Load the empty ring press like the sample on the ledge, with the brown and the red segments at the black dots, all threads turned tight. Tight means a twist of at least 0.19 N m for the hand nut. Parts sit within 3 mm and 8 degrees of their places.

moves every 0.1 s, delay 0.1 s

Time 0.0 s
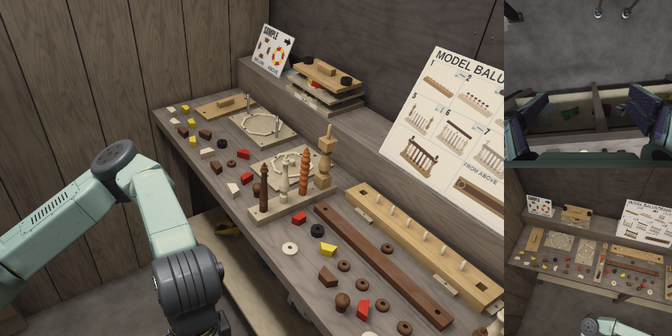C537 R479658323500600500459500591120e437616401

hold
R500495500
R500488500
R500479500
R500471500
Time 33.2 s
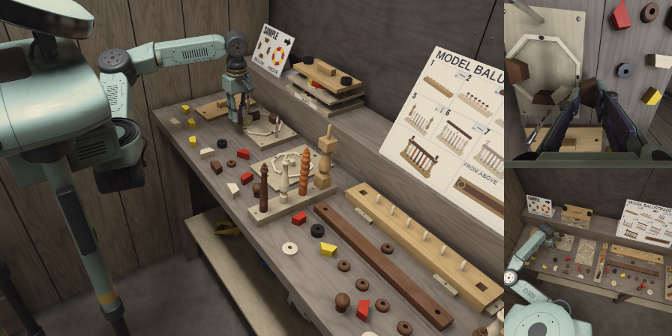C537 R487669548499600499418499443023e403619528

R515501502501504500500
R507501502
hold
R500500500500500499500
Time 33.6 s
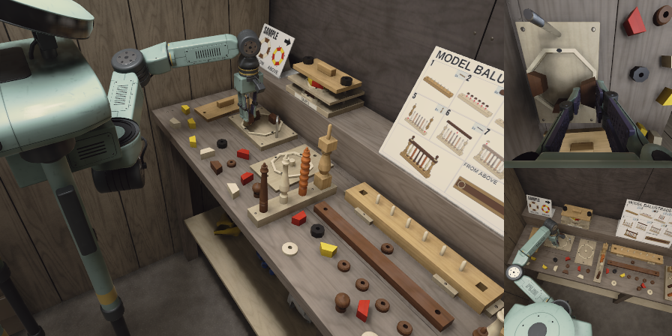C537 R497669549499600500414500450023e410620529

hold
R500501500
R500504500
R500507500
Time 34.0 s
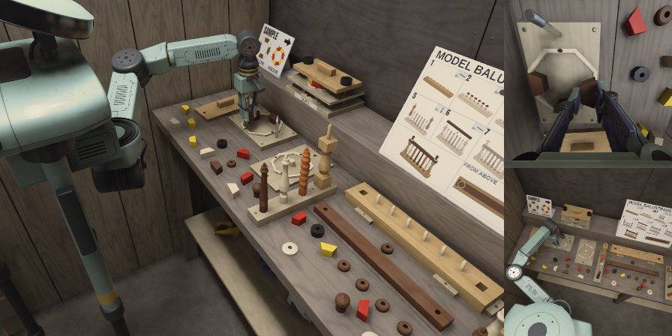C537 R497669549500600500414500450023e410620529

R500510500
R500512500
R501512500
R502509501
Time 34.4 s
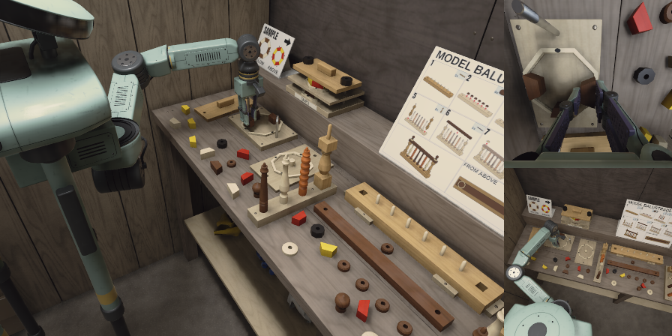C537 R497673550500600500414500450023e410622529

R501507501
R500506501
R500506500
R500504500
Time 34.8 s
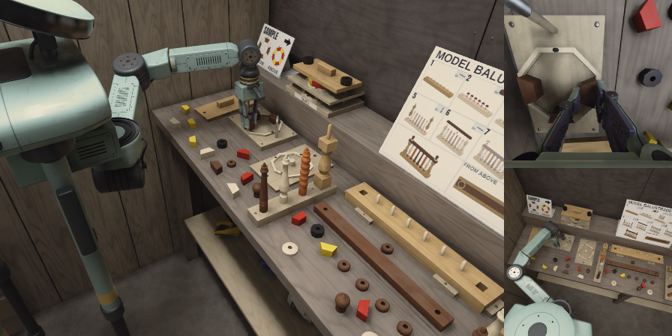C537 R498677550500600500414500450023e410623530

R500502500
hold
hold
R500500500499500500510
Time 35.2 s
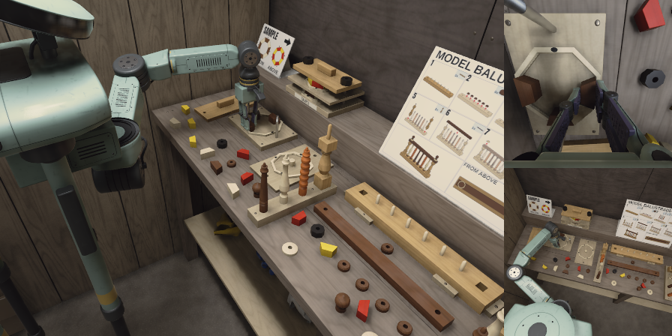C537 R498678550500600500414500450023e410624530

R500500500499500500509
hold
hold
R500496500
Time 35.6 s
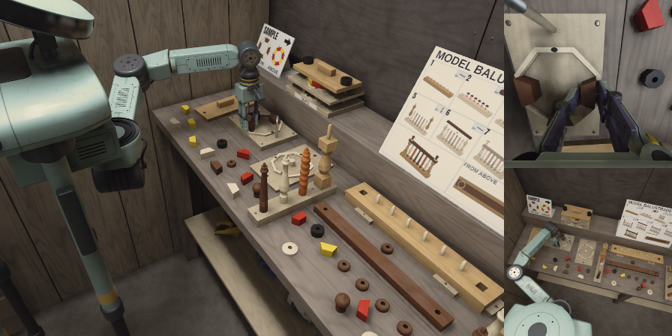C537 R498678550500600499414500450032e410624530

R500489500
R499483494500500500506
R498483485
R496486473500501500500
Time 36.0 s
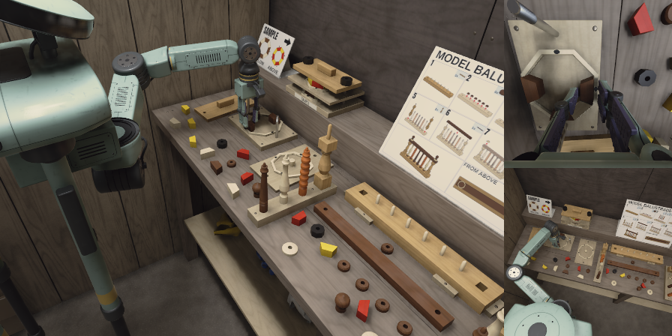C537 R498673548500600499414500450037e410622530

R494491462500502500500
R493497453500503500500
R492501448500503500500
R492503446500503500500
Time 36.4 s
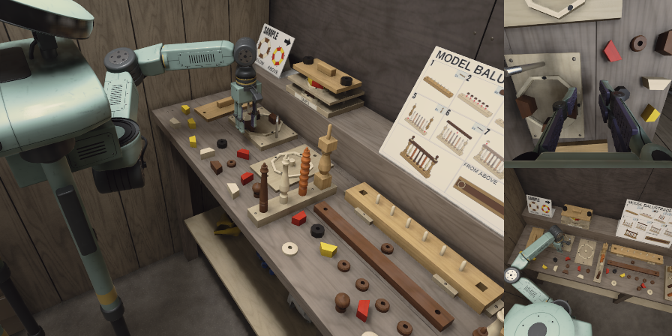C537 R495670531501600500412501453038e405619528

R491503444499503500500
R491503444499503500500
R492504444499503500500
R492504444499503501500e505490498
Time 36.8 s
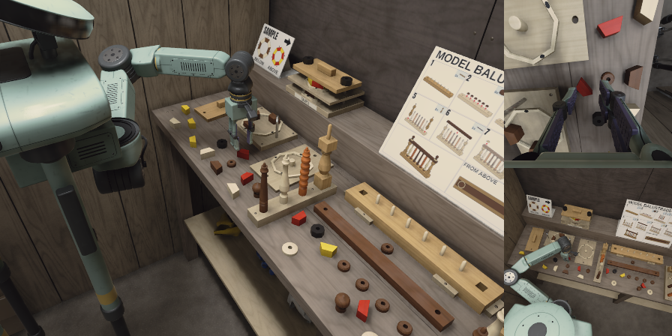C537 R491671508501600501410501456038e403616527

R492504444499503501500e512499502
R492504446499503500500e517509506
R492504449e519506504
R493503455499502500500
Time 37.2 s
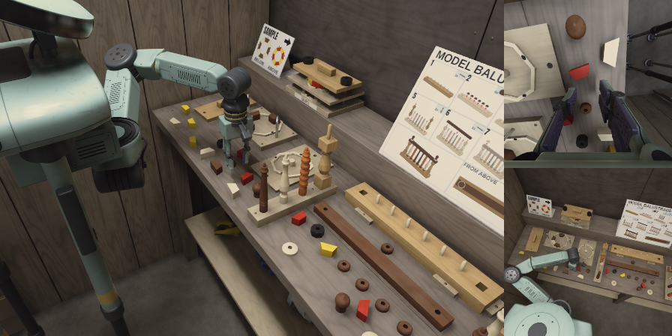C537 R488673485501600501408501460038e407615527

R495503463499502501500
R496502474
R497501482499501500500
R499500491
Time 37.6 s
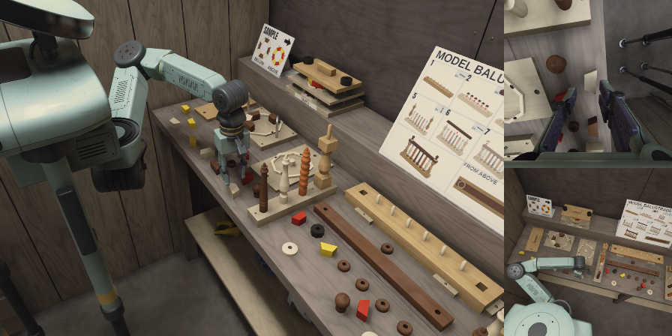C537 R486674470500600500408500462038e415613527

hold
hold
hold
R500508499499501500500
R501516499
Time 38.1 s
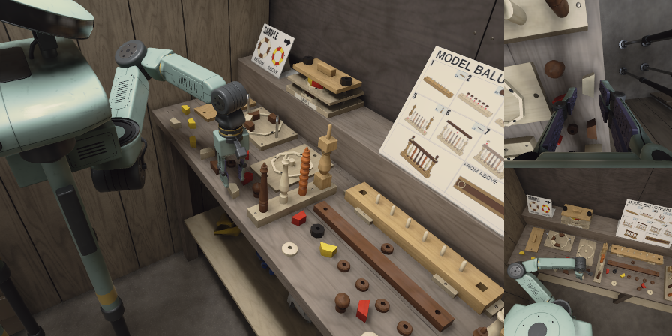C537 R486674469501600500407501462038e416613527

R501518500
R500516500
R500512500
R500508500500501500462
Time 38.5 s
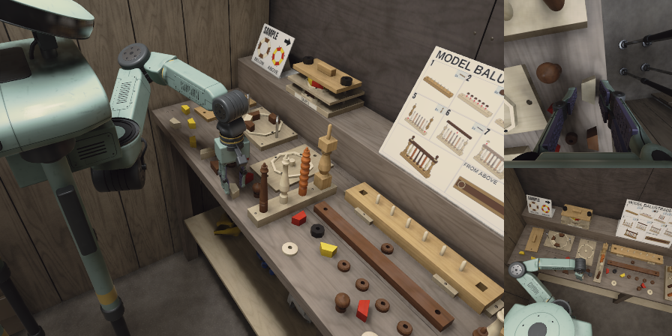C537 R486681469500600499407500463038e417616528

R500504500
R500502500
R500501500
hold
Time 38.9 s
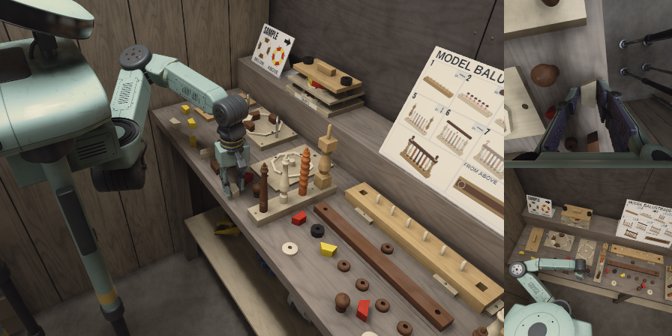C537 R486683469500600499407500464028e417617528

hold
hold
hold
R500492500
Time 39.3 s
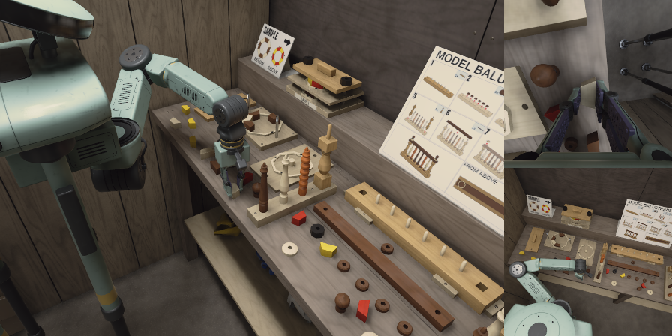C537 R486683469500600499407500464023e417617528

R500483502500499500500
R503477511500495500500
R506476523500491501500
R510480537500487501500
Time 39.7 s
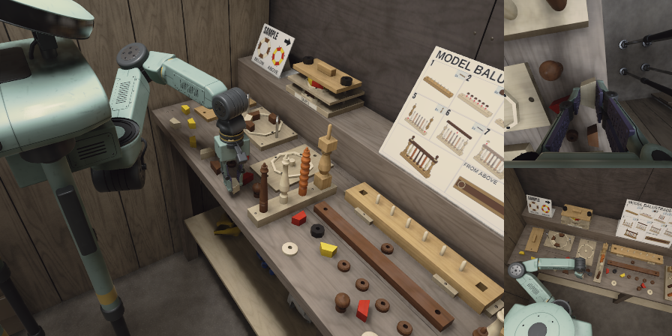C537 R486679469501600499407500463023e415615527

R513486548500483500500
R515492555500480500500
R516495558501479500500
R516498559501479500500
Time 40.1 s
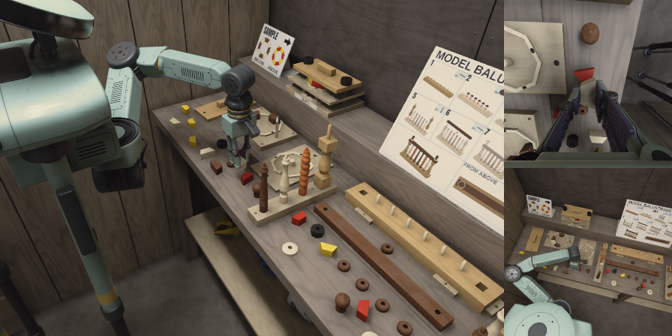C537 R492671489500600498419499441023e409614527

R516499559501479500500
R516499560501478500500
R516499559501478500500
R515500557501479500500
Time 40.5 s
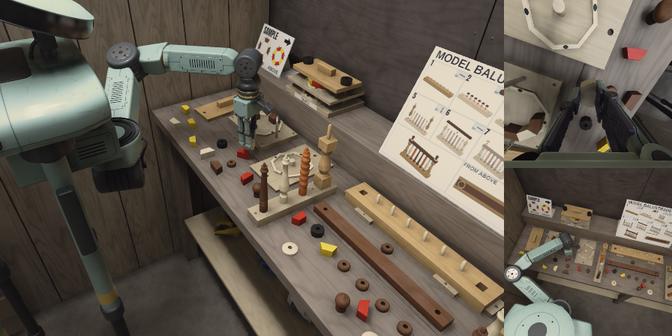C537 R498670514500600498441498419023e409614527

R514500551502482500500
R512500544502484500500
R510500535501487500500
R507501523501492499500
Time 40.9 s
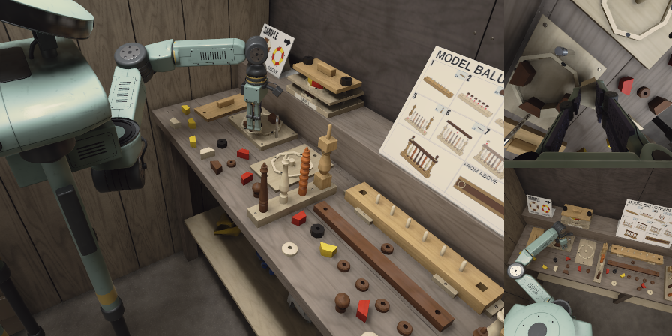C537 R504669536500600498466498406023e414615528

R504501514501495499500
R502501506
R501500502
hold
